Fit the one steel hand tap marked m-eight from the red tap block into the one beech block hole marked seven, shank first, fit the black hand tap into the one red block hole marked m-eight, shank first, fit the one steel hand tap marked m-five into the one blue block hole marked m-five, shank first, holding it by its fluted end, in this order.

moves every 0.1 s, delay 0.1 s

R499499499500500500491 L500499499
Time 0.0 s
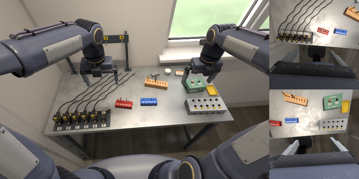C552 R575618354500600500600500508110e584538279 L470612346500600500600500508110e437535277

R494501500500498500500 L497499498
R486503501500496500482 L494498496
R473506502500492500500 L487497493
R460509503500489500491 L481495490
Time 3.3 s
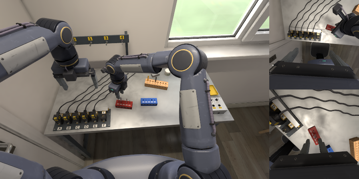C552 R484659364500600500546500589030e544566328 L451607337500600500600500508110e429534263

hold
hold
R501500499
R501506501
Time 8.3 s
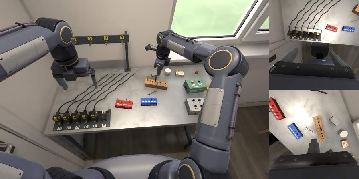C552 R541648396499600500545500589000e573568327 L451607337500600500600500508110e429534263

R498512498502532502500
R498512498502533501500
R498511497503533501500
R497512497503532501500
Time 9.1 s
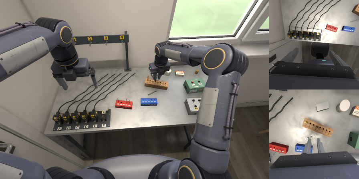C552 R539658395499600507598500519019e568565326 L451607337500600500600500508110e429534263

R500513496503533500500
R500512496502532500500e488500502
R500512496502532499500e486501503
R500513497503532499500
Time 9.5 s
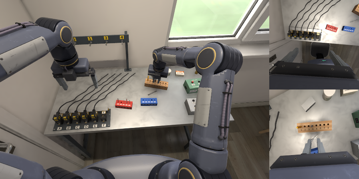C552 R539664394503599511596500473019e563564326 L451607337500600500600500508110e429534263

R500513497503532498500
R501513496502532498500
R501513496502531498500
R501513497502526499500
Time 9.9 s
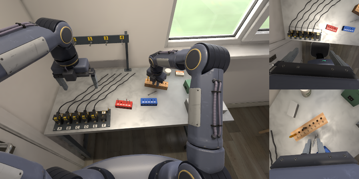C552 R539670393511599511574499433019e555565327 L451607337500600500600500508110e429534263

R501513498501520499500
R501510499501512499500
R501506499
R500502498500500500500
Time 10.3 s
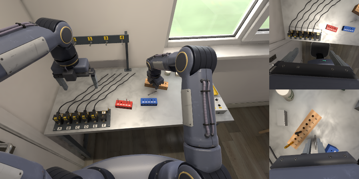C552 R539675392515598509551500414019e549567329 L451607337500600500600500508110e429534263

hold
hold
hold
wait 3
R501505499500501500500
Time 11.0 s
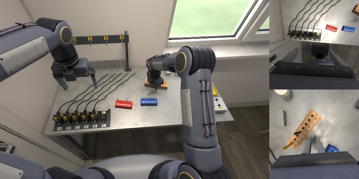C552 R539676392515598509551500414019e549568329 L451607337500600500600500508110e429534263

R502512498
R502517497500502500500
R502517497
R501516498
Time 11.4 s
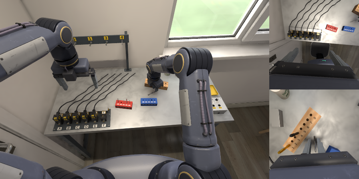C552 R540681391515598508549500413019e549570331 L451607337500600500600500508110e429534263

R501514498
R500509499
R500505499
hold
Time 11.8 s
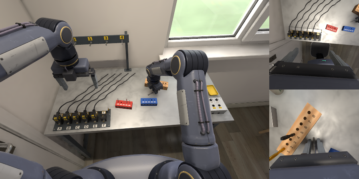C552 R540686391515598508549500413019e548573333 L451607337500600500600500508110e429534263

hold
R501499499501500501481
hold
R500499499500500500500
hold
